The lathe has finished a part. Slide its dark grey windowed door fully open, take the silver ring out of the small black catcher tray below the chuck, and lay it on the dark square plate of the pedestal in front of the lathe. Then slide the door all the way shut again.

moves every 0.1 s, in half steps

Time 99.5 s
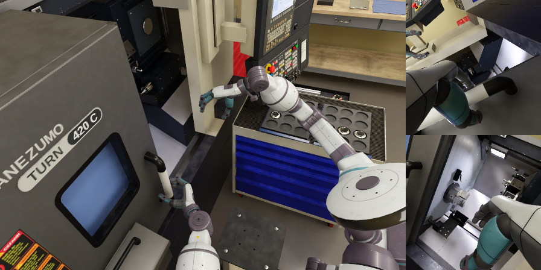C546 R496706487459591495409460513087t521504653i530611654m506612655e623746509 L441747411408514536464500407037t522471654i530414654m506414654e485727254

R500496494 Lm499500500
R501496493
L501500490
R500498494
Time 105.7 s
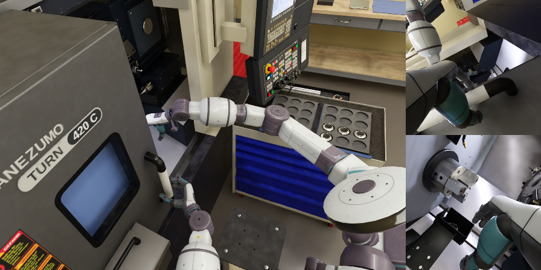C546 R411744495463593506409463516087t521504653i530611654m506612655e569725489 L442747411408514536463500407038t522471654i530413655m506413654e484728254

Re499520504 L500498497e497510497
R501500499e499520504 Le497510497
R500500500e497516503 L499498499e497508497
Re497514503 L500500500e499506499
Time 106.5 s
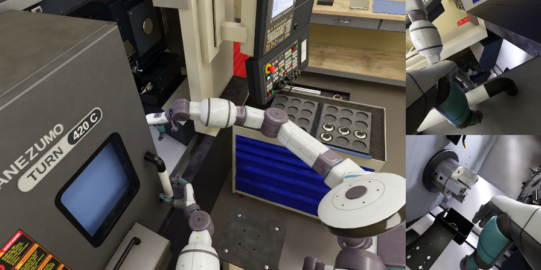C546 R411744494463593506409463516087t521504653i530611654m506612655e568730490 L442747411408514536463500407038t522471654i530413655m506413654e483730254

hold
hold
R494504497503498500500
R486510498508498500500
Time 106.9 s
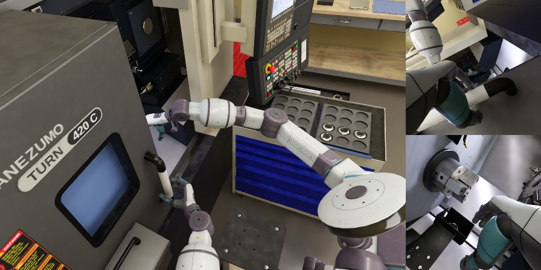C546 R410744494463593507408463514087t521504653i530611654m506612655e567730490 L442747411408514536463500407038t522471654i529412654m506413654e483730254

R471524496517496499500
R459534495527496497500
R449544494534494498500
R442546493537494498500 Li501504500
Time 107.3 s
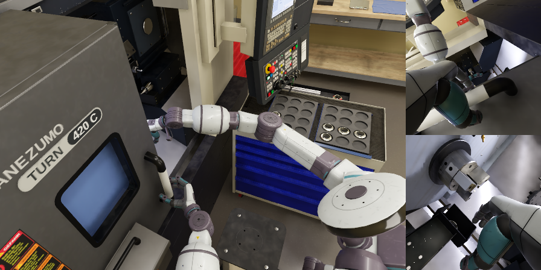C546 R401752494464590524408462503087t521504653i530611654m506612655e560731484 L442747411408514536463500407038t522471654i529412654m506413654e483730254

R443550494538494497500
R443548494540492498500
R446548494540492498500e452508451
R450546495537494498500 L500500500
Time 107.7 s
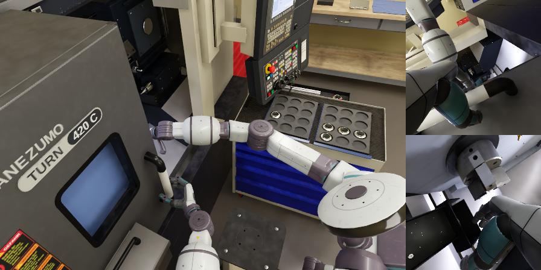C546 R389761494463581546407464489087t521504653i530611654m506612655e549734474 L442747411408514536463500407038t522471654i530413655m506413654e483731254

R462540498530496497500
R474538498520496499500 Li499503499
R483538501513498501500
R490546499
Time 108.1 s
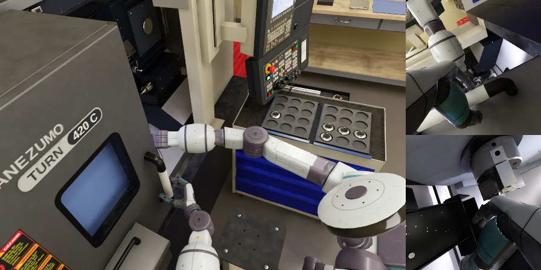C546 R384768494463575554407467483087t521504653i530611654m506612655e543737467 L442747411408514536463500407038t522471654i530413655m506413654e483731254

R493548499
R497546500
R502536504
R503522508
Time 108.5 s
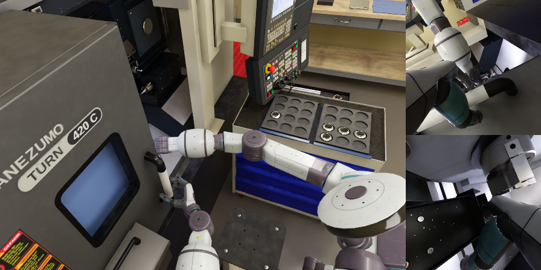C546 R383777494463575555407467482087t521504653i530611654m506612655e542742466 L442747411408514536463500407038t522471654i529413654m506413654e483731254

R502506513
R501502514
R501500511 L500500497
hold
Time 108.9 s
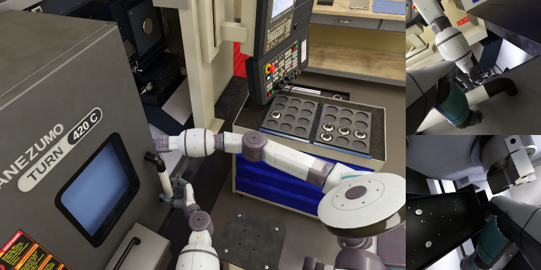C546 R383778497463575555407467482087t521504653i530611654m506612655e542743466 L442747411408514536463500407038t522471654i529413654m506413654e483731254

hold
Li501502500
R500500500
hold
Li500503500
R499502499
hold
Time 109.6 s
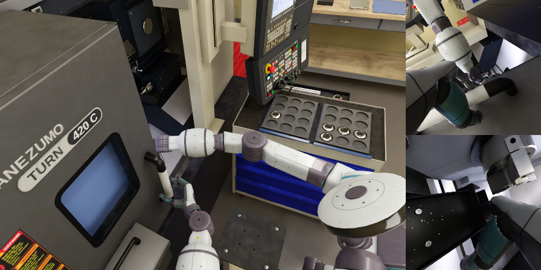C546 R383778497463575555407467482087t521504653i530611654m506612655e542743465 L442747411408514536463500407038t522471654i530412655m506413654e483731254

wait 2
Li499503499
R500502500497500500500
R500512500489500503500
R500520503482498505500
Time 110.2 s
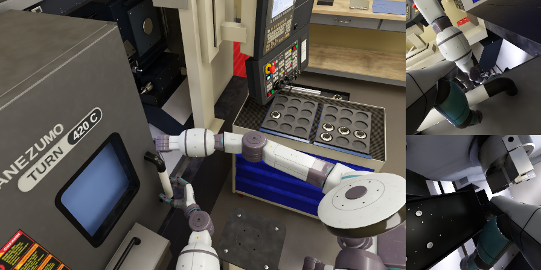C546 R383779497461577551408464484087t521504653i529612654m505612654e542744466 L442747411408514536463500407039t522471654i530412655m506413654e483731254

R502526504479498505500
R502526504478498504500 L500500500i500504499
R500520503473498506500 Lm499500500
R499518501469498504500i501497501m501498500
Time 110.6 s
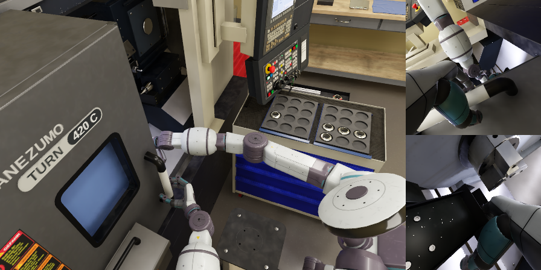C546 R383781497455582536411456490088t521504653i529613654m505614654e544747467 L442747411408514536464500407038t522471654i530412655m506413655e483731254

R500518500466498504500i501497501m502497500
R500518497466498504500i501497501
R501520499466500504500
R500520497466498504500m503496501 Lm501500500
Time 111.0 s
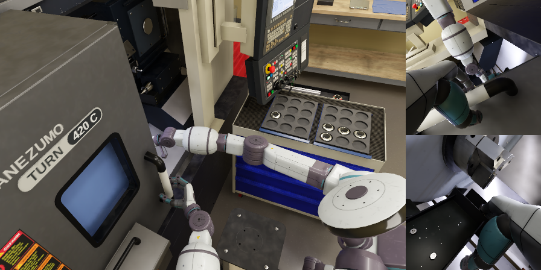C546 R383782496451586514413450500088t521504653i531613655m505613654e544751467 L442747411408514536464500407038t522471654i530413654m505413655e483731254

R500518497465498506500m503496501
R501518496469498504500i500496500m502496501
R500516494482500499500
R498516493i499498500m502494501
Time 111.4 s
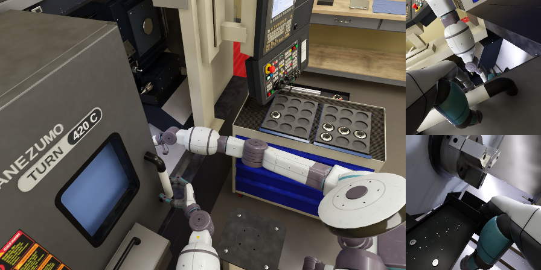C546 R383782495447585499416447509087t521504653i531610655m506614654e543755465 L442747411408514536464500407038t522471654i530413654m506413655e483731254

R498516493498498496500
Ri498499499m502493500
Ri498500499m502492500
hold
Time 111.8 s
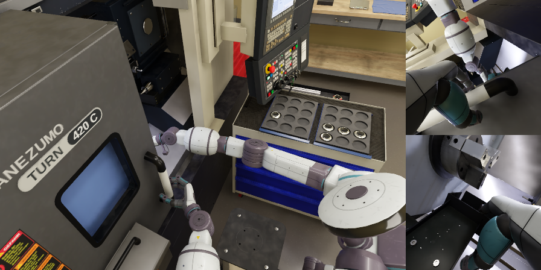C546 R383782495446584499416446508087t521504653i530610654m506615654e543755465 L442747411408514536464500407038t522471654i530413654m506413655e483731254

Ri498501500m501491500
R499502499500500500500m501490500 Li501504500
R500498497500500497500
R503490497498498493500i498502500m502490500
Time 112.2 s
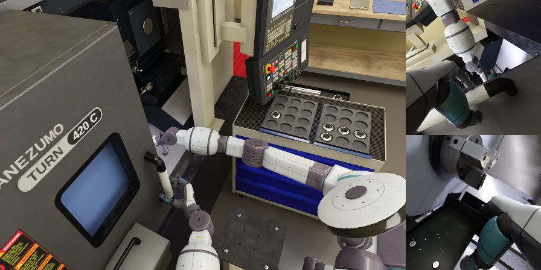C546 R383781495446584500416446508085t521504653i530609654m506612655e544755466 L442747411408514536463500407038t522471654i531413655m506413655e483731254

R504470496
R504454496i498503500 L500500497i499503499
R501444499i498503500m501498500
R499446501m501500500
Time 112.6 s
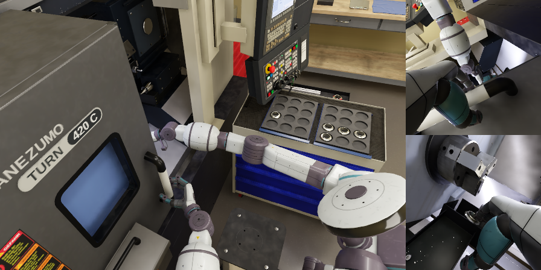C546 R383772495448585499415448508083t521504653i530611655m506605655e544751467 L442747411408514536463500407038t522471654i530413655m506413655e483731254

R497458500i498503500m501502500
R499474499m501503500
R500488500i499501500m501503500
R500496500m501503500
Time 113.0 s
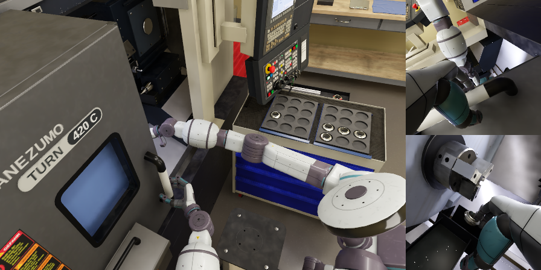C546 R383768495448585499415448508086t521504653i530613655m506608655e543747467 L442747411408514536463500407038t522471654i530413655m506413655e483731254

Rm501503500
Ri499499500m502503500
Rm502503500
hold
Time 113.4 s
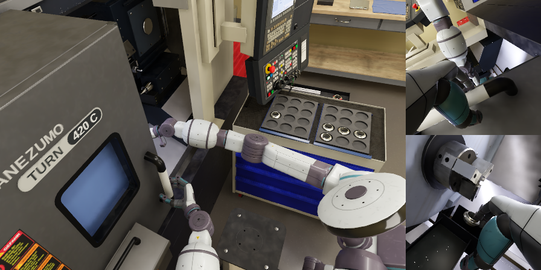C546 R383768495448585499415448508087t521504653i530613655m506611655e543747466 L442747411408514536463500407038t522471654i530413655m506413655e483731254

Ri498498500m501503500
hold
R504492498
R508482497i498497499
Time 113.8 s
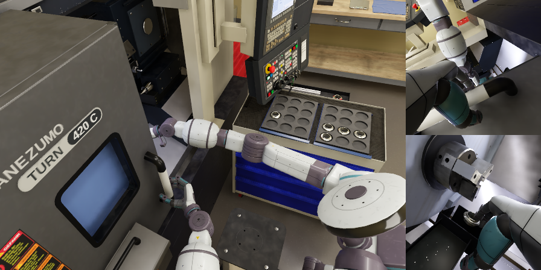C546 R383767494448585499415448508087t521504653i530613655m506611655e544747467 L442747411408514536463500407038t522471654i530413655m506413655e483731254

R518466495
R531450493e542480552
R549446488500496497500i498498500e558478564
R570452480501488496500e574484573
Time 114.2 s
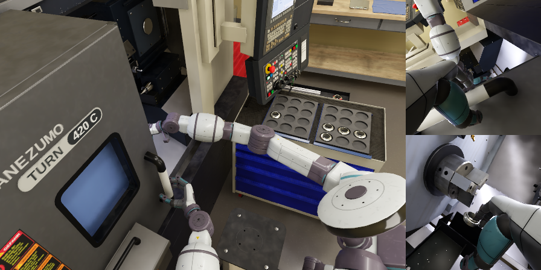C546 R392758492449586499414449507087t521504653i530611654m506612655e552744477 L442747411408514536463500407038t522471654i530412655m506412655e483731254

R588468472501480493500
R599478468501476490500 Li500504499
R605486465501474487500i498499501
R606486464501474487500m501501500e580498554
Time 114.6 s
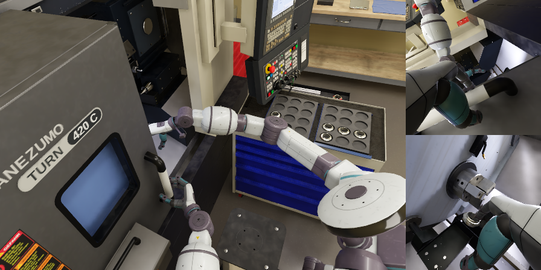C546 R413755486456589494411455492087t521504653i530611655m506612655e570744492 L442747411408514536463500407038t522471654i530413654m506412655e483731254

R606486461501474487500e576496547
R604484462501474487500e570498539
R604488462501474487500e568498535
R604490462501474487500i499499500m501500500e567496531
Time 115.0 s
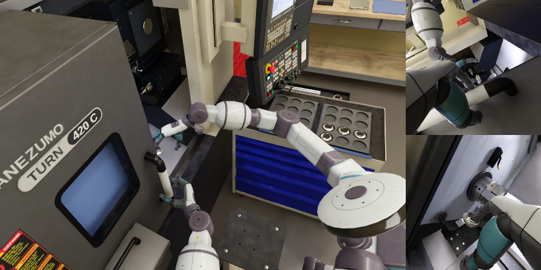C546 R435753478464593490410463475087t521504653i530611655m506612655e586744501 L442747411408514536463500407038t522471654i530413654m506412655e483731254

R604492457499474486500e565498527
R601494451499474486500e561500523
R598502449501476487500i499499499e555502520
R595506446501476487500e552502517
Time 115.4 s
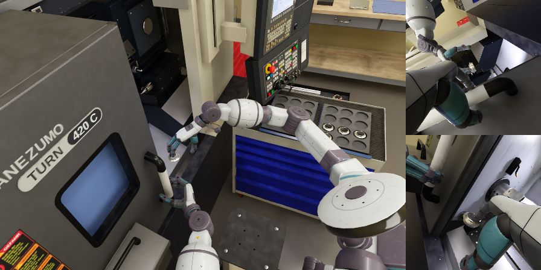C546 R457754469474596487413471460086t521504653i530611655m505612655e599743507 L442747411408514536463500407038t522471654i530413654m506412655e483731254

R593510442501476487500i499500499e549502515
R589514438502476489500m502500500e546502512
R585516434504478490500e544502511
R583520432505478491500e540500509
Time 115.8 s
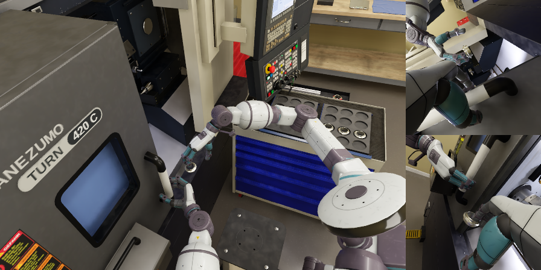C546 R476758456482597487418478447087t521504653i530611654m506612655e610744510 L442747411408514536463500407038t522471654i530413654m506412655e483731254

R579524431505478491500i498500500
R574528427504480493500i498500501
R571530424504480493500
R570534423504480493500e517504502
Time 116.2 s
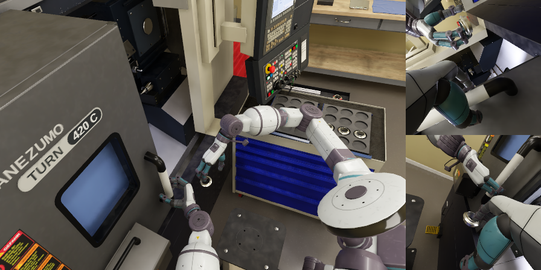C546 R493764441488599489426484435087t521504653i530611655m506612655e617745511 L442747411408514536463500407038t522471654i530413654m506412655e483731254

R569534424504482493500i499500500m501499499e519500503
R567534423504482493500
R568536422505482491500 Li500503500
R568536422505482491500m501500500
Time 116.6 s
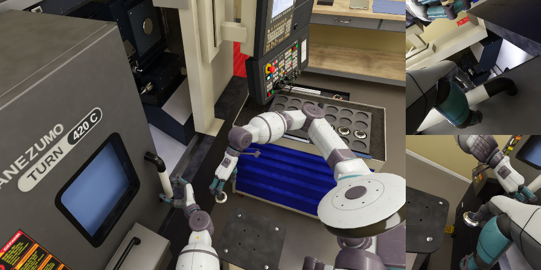C546 R508772426495600493434491426086t521504653i530611655m506611654e620746511 L442747411408514536463500407038t522471654i530413655m506412655e483731254

R567536423504482493500e499504499
R567534423504482493500e496502499
R567534423505482494500e493506499
R568536422505482494500e486510498
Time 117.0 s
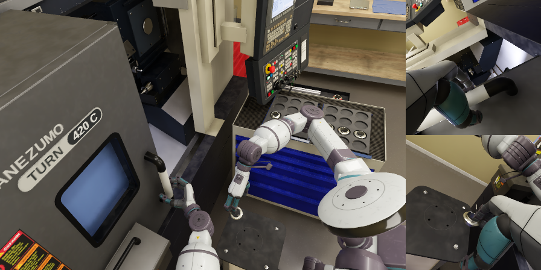C546 R523780411499600497444497417087t521504653i530611655m506612654e619747511 L442747411408514536463500407039t522471654i530412655m506412655e483731254

R562534429504482493500e479510497 Li500504499
R550532442504480493500e473510494
R536532457503484494500i498500499m501500500
R530536467m501499501
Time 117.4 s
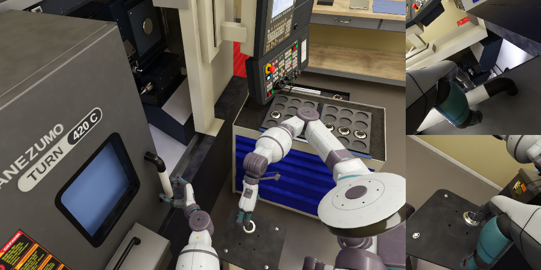C546 R533787400503600500454502411087t521504653i530611654m506612654e614749510 L442747411408514536463500407038t522471654i530413655m506412655e483731254

R524544476
R518550484501500499500
R509546490i499501500
R504538493
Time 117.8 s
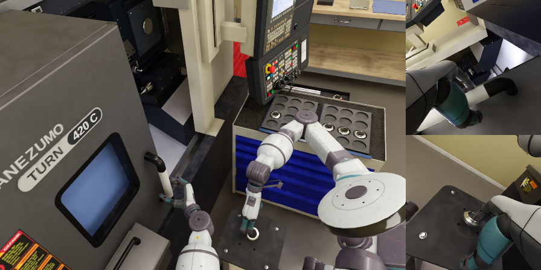C546 R536797397504600501454502411086t521504653i530612654m506611655e614754510 L442747411408514536463500407038t522471654i530413655m506412655e483731254

R503524497m501500500
Ri499500501
R500502500
R500500500
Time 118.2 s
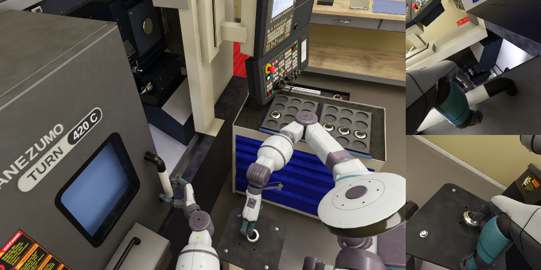C546 R536799397504600500454502411087t521504653i530612655m506611655e615755509 L442747411408514536463500407038t522471654i530413655m506412655e483731254

Li499504499
Rm502500499
hold
R500500500i499500499
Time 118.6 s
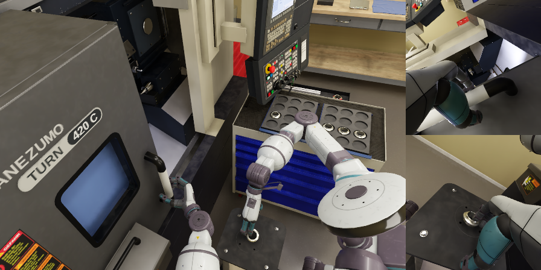C546 R536799397504600500454502411087t521504653i530612655m506612654e615755509 L442747411408514536463500407038t522471654i529413654m506412655e483731254

R500504500 Li500503499
R500510500
R500512500e501498501
R500512500m501500500
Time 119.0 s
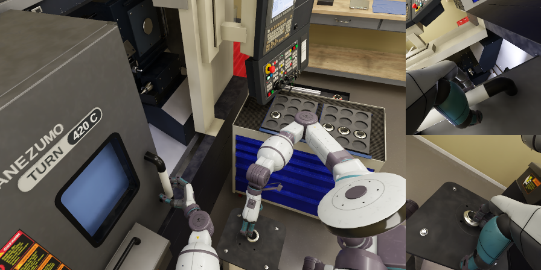C546 R536801397504600500454502411087t521504653i530612654m506612654e615755510 L441747411408514536464500407038t522471654i529413654m506412655e483731254

R499510499
R500512497
R500498500 L500500500
Li501504500
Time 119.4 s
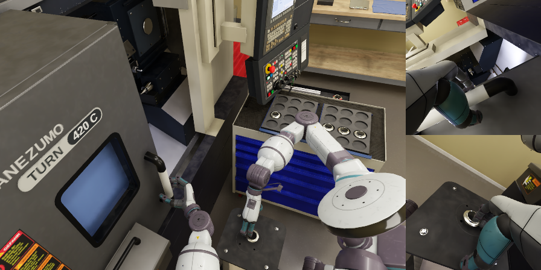C546 R536801397503600500454501411087t521504653i530612654m506612654e616756510 L441747411408514536464500407038t522471654i529413654m506412655e483731254

Rm501501501
hold
Ri498500501
hold
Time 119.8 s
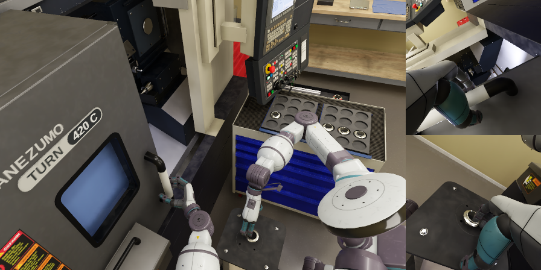C546 R536802397504600500454502411087t521504653i530612655m506612655e615755510 L442747411408514536463500407038t522471654i530413655m506412655e483731254

hold
Ri500500499m500499500 Li499503500
Rt500497501i499503500m500495500
Rt500492501i497509500m500472488
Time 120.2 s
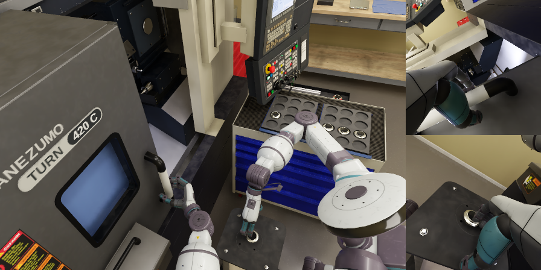C546 R536802397504600500454502411088t521502654i530614655m505609654e615755510 L442747411408514536463500407038t522471654i530413655m506412655e483731254

Rt500486499i496510500m502448462
Rt501486498i493513498m503452444 Li500502499
Rt500490498i494509498m502474455
Rm501493477
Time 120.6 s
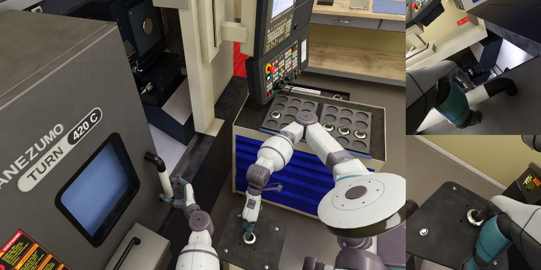C546 R536802397504600500454502411084t521487652i522629653m508555598e615755510 L441747411408514536463500407038t522471654i530413655m506412655e483731254

Rm501499492 Li500502499
hold
hold
hold
hold
hold
hold
hold
hold
Li500502500
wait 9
Li501502500
hold
hold
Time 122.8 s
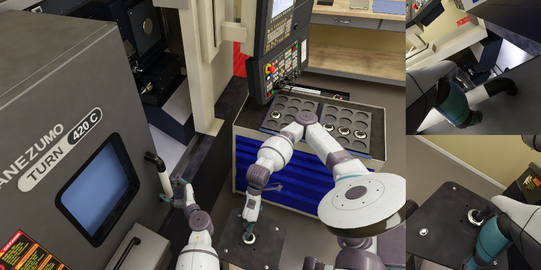C546 R536802397504600500454502411085t521486652i521629653m509554593e615755510 L441747411408514536463500407038t522471654i530413654m506412655e483731254

hold
hold
Li499502500
hold
hold
Li500502499
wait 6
R501484499
R503466500
R506444500
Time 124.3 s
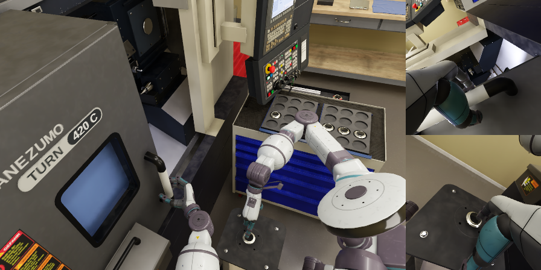C546 R537797397504600500454502411085t521486652i521629653m509554593e615754510 L441747411408514536463500407038t522471654i530413654m506412655e483731254

R507432501
R510426507e509464508
R518428513499500499500e522462509
R530424527e540462509 L506500508
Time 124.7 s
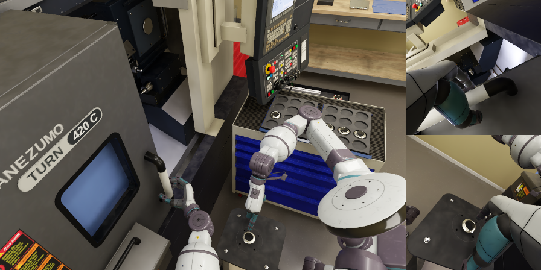C546 R540782399504600500454502411085t521486652i521629653m509554593e617747511 L441747411408514536463500407038t522471654i530413654m506412655e483731254

R540420539e556464510 L511500518
R549416547500500500500e574460511 L517500535
R553414551 L521500549i500499501
R554412554 L530498568
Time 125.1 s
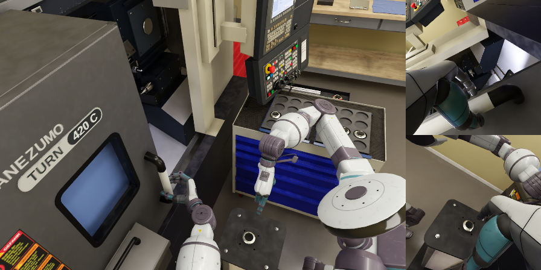C546 R548766407503600500453502412085t521486652i521629653m509554593e632739513 L444747417408514536464500407047t522480654i530414654m506412655e481731260

R554412554 L541500583t499490499i500499500e479496586
R555414558 L550500605t500477499
R557414562 L560500622t500461499
R557414565 L567502634t500449498e482500627
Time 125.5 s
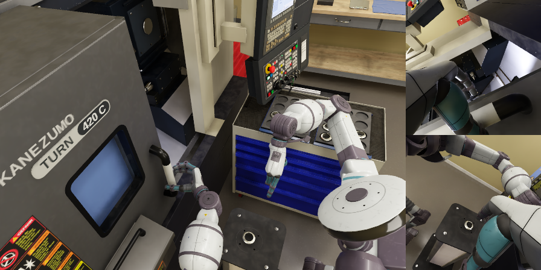C546 R559748417503600501453502412085t521486652i521629653m509554593e647734512 L449747431407514535465501406074t522508652i530413654m506412655e477731277

R557416565499498499500 L567502637t500442495e489494634
R557416562 L566500630t502438492e495496628
R555414558 L561498623t503440490e502496626
R552418556 L560500619t502450489
